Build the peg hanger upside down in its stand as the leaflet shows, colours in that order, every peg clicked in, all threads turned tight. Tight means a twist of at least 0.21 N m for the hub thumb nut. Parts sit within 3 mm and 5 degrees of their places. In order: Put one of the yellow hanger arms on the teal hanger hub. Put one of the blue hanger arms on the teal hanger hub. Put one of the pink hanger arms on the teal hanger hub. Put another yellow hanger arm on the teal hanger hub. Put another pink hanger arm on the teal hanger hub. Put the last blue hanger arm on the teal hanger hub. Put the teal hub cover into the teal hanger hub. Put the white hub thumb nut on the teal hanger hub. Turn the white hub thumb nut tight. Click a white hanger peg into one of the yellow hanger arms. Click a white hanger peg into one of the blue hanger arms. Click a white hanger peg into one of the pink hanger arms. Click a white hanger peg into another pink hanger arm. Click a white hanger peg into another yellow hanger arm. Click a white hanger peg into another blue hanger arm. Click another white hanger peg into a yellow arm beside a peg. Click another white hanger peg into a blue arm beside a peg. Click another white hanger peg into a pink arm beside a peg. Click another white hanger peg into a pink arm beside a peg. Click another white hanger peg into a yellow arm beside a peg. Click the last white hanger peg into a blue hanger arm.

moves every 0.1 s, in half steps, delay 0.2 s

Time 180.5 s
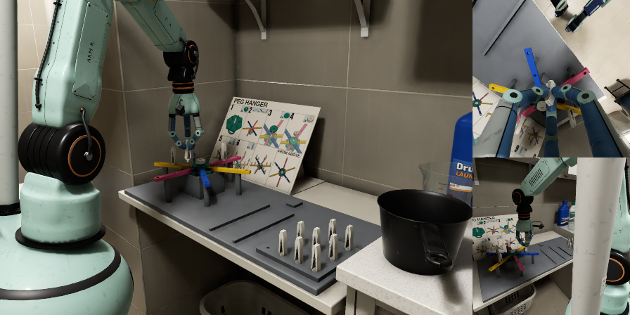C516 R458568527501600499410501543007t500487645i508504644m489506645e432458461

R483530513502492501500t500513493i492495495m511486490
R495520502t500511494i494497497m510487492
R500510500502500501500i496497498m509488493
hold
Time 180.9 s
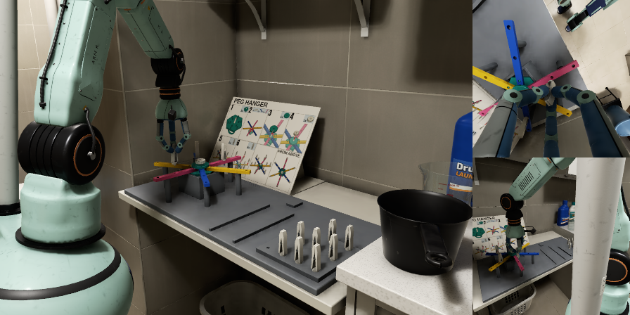C516 R451573532501600499405501532007t500487645i508504644m489506645e432460465

hold
hold
hold
R497508497503500497500
R495514496505500493500
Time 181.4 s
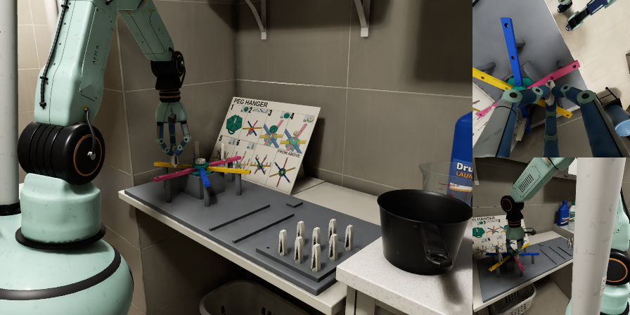C516 R452574532500600500405500533008t500487645i509504644m489506646e432460465

R495514496
R498512499
R499510502
R499510502
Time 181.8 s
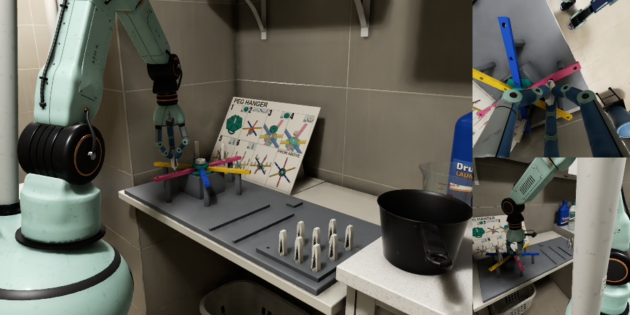C516 R451577532503600502405502533008t500487645i509504644m489506646e432460465

R499510502
R500512500
R501514498t499514493i494496497m511486491
R501516498t499515492i493495495m513485489
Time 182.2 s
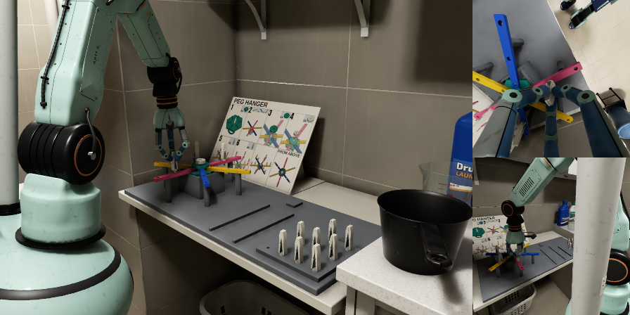C516 R451579532503600502405502533008t500487645i509504644m489506646e432460467

R500516500500500500500t499516491i491494494m515484488
R500516500t499515492
Rt499515492i492494495m514484488
Rt499515492
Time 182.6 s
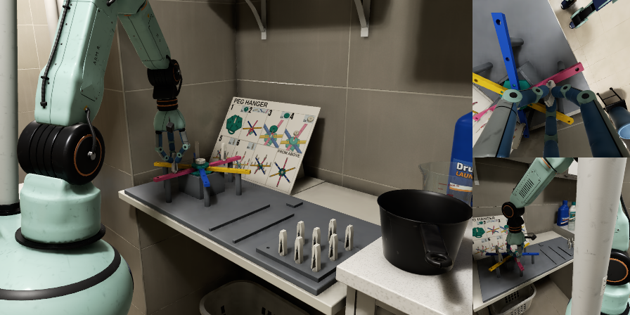C516 R451580532503600503405502533007t500487645i508504643m489506645e432461468

R498504499
R498500499
R500500500
Rt499515492i492495496
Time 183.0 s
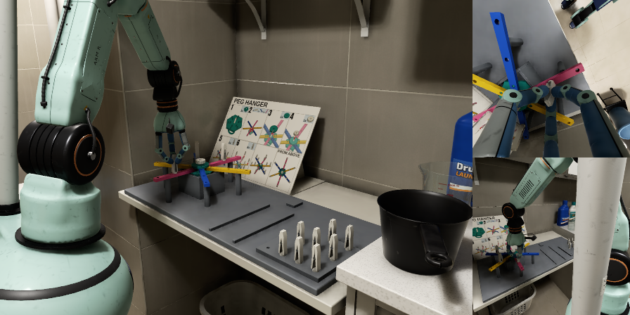C516 R451580532503600502406502533007t500487645i508504644m489506645e432461467

R500500500t499514493i495496497m512485490
Rt499511495i499498500m509488493
Rt499508496i499499499m508492495
Rt500503499i499499500m503497499
Rt500499500i500500499m499500500
Rt500497500i502501500m497501500
R499500502t500495499i504502499m496502499
R500492500t500482500i518511501m484509500
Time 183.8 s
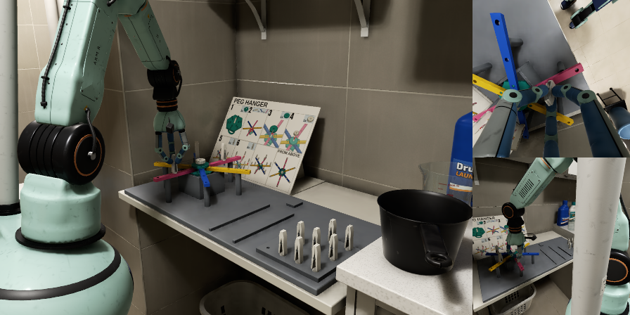C516 R451580532503600502405502533010t500485646i509505644m488507646e432461467

R500480500t500479500i518511502m483510500
R503470499t500486501m487508501
R507464494500504500500t500496501
R520464480500512500500i503502501
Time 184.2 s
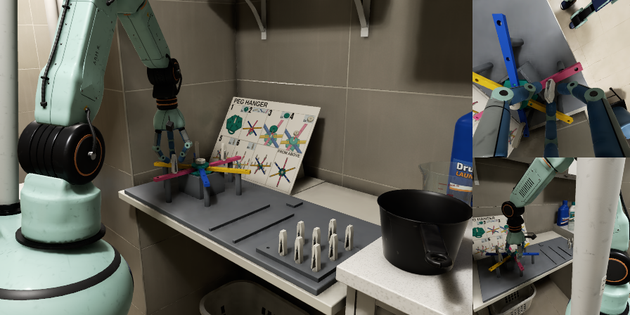C516 R451577532503600502405502533044t500467646i524513645m474515646e432459465

R539472463500520500500
R559484445499530502500
R576494428499540502500i501501500
R586500417498546499500
